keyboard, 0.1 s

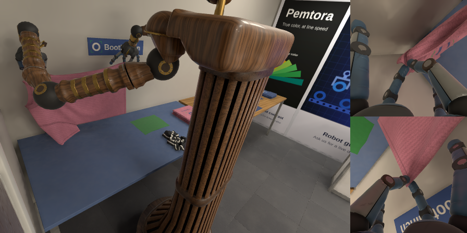R -348 334 1439, -36 85 39, -58 -53 62, 0, tips 0 -9 179, 116 0 177, 1 11 180, -116 0 177. L -779 376 1038, -36 85 39, 73 0 68, 0, tips 0 8 178, 123 0 175, 0 -11 179, -116 0 177. Base. Camera 1703, 7 47 88, 99 -14 0

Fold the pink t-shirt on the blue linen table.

R> a8 r9 w7 i1 j1 x1 L> a7 r10 w7 i1 j1 x1
